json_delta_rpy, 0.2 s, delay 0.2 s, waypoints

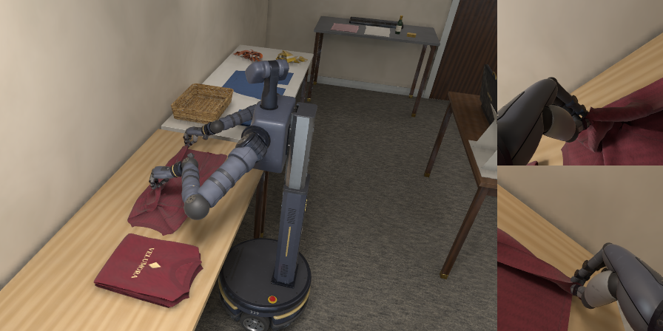R 553 -263 55, 41 -1 -91, 91 -3 41, 0, tips 15 35 123, 21 49 125, 7 49 126, -12 47 121, -28 49 109. L 509 225 125, 38 3 -92, -92 -7 -38, 0, tips 14 -36 124, 21 -49 125, 3 -46 125, -13 -47 122, -28 -49 109. Base. Camera -228 1577 1254, 18 -81 -56, -97 -25 4

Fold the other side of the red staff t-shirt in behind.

{"right": {"position": {"x": -15.9, "y": 0.4, "z": -14.6}, "rotation": {"roll": -0.1, "pitch": -2.0, "yaw": 0.0}, "thumb": {"thumb_x": 4.0, "thumb_y": 32.7, "thumb_z": -15.1}, "index": {"index_x": -2.2, "index_y": -19.6, "index_z": -9.5}, "middle": {"middle_x": -2.1, "middle_y": -11.4, "middle_z": -6.2}, "ring": {"ring_x": 0.0, "ring_y": -0.1, "ring_z": 0.0}, "little": {"little_x": 0.0, "little_y": 0.9, "little_z": 0.9}}, "left": {"position": {"x": -35.1, "y": -1.9, "z": -47.4}, "rotation": {"roll": 0.3, "pitch": -3.0, "yaw": 2.4}, "thumb": {"thumb_x": 5.0, "thumb_y": -34.0, "thumb_z": -16.0}, "index": {"index_x": -2.2, "index_y": 20.8, "index_z": -10.4}, "middle": {"middle_x": 2.0, "middle_y": 8.7, "middle_z": -4.9}, "ring": {"ring_x": 0.0, "ring_y": -0.6, "ring_z": -0.1}, "little": {"little_x": 0.2, "little_y": -0.5, "little_z": 0.0}}, "base": {"forward": -0.1, "left": 0.0, "turn_left": 0.0}}
